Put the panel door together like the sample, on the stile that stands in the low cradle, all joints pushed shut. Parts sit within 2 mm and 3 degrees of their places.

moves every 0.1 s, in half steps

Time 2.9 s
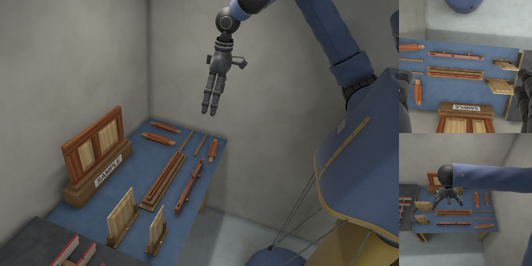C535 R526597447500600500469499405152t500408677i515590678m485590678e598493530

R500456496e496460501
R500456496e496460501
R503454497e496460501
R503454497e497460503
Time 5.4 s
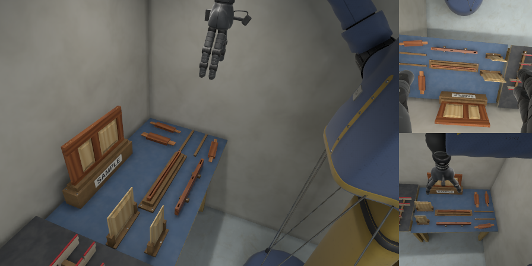C535 R518564441499600499469499405152t500408677i515590678m485590678e588459523

B529542499
R504496499 B532547499
B535553500
B538556500
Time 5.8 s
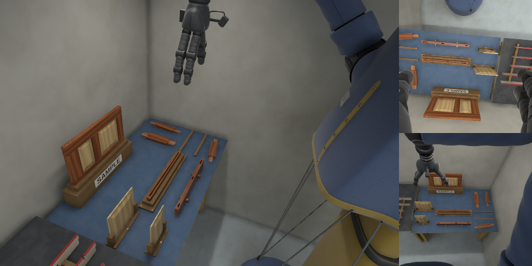C535 R499564427499600499469499405152t500408677i515590678m485590678e570459510

B540558500
B541560500
B541561500
B540559500
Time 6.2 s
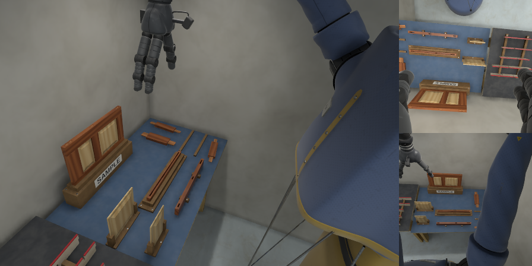C535 R478564411500600500468499405152t500408677i515590678m485590678e547459492

B539557500
B537554500
B535551500
B531546500
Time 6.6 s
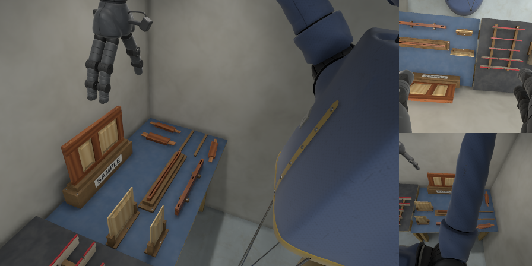C535 R453564392500600500468499405152t500408677i515590678m485590678e526459476

B527541500
B523533500
B518526500
B513519500
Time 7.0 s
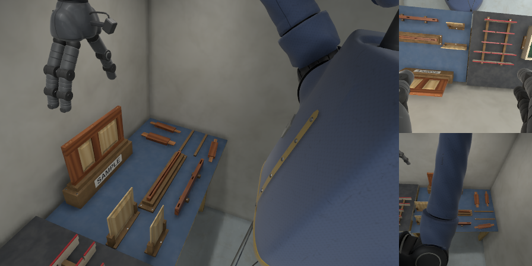C535 R439564381500600500468500405152t500408677i515590678m485590678e512459465

B508512500
hold
hold
hold
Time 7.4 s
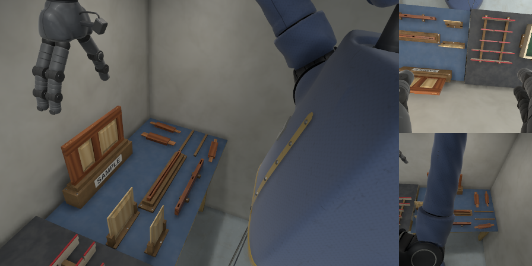C535 R437564379500600500468500405152t500408677i515590678m485590678e509459463

hold
hold
hold
hold
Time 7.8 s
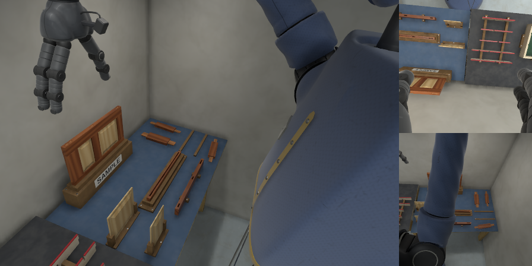C535 R436564379500600500468499405152t500408677i515590678m485590678e508459462

hold
hold
R506518515504522500500t500502500i500498500m500498500e505492496
R509544533506546500500t500511500i500489500m500489500e503498501
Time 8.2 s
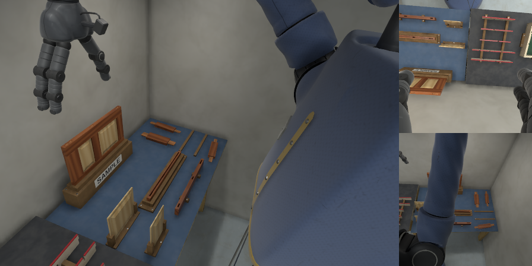C535 R437565381500600501463500407152t500409677i515590678m485590678e509458462

R510568554506560500500t500512500i500488500m500488500e494524528
R511582571506562500500t500510499i500489499m500489499e486548553
R513590583506558500500t500508499i500490499m500490499e487560565
R514590585505556502500t500506500i500489500m500489500e493560569
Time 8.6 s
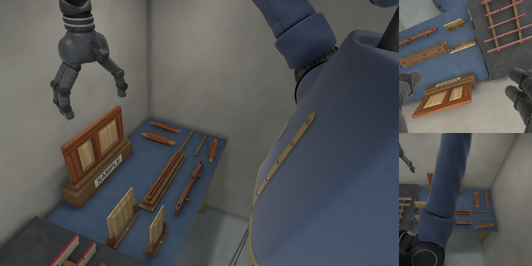C535 R439582395501600505428504431129t500423677i515574678m485574678e508466471

R514588585503554503500t500506500i500488500m500488500e498562572
R515584582503550503500t500507500i500488500m500488500e503562572
R514584585503548503500t500507500i500488500m500488500e507564572
R514582585501548504500t500508500i500489500m500489500e513566572
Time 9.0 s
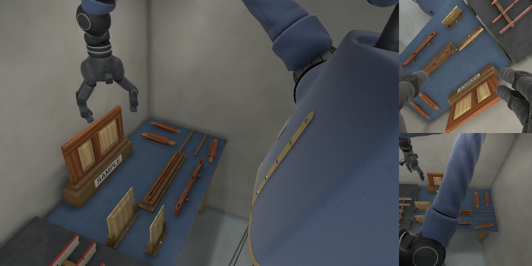C535 R441601414502600506407504463105t500431677i515559678m485559678e508478486

R513582587501548502500t500508500i500495500m500495500e519566574
R511580588499546503500t500509500i500496500m500496500e522568573
R510578586499544503500t500509500e524580577
R513572581499542503500t500499500i500497500m500497500e529578573
